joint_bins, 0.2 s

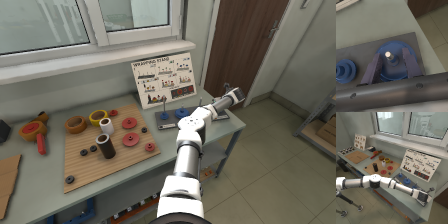R joints -6 77 83 45 142 68 109, 1028 -139 55, 59 25 -77, 40 -92 1, 39. Torso joints 578. Base. Camera 252 17 656, 72 15 -67, 20 -98 0

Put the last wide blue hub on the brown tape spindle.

128 128 128 127 128 128 128 91 128 128 128 128
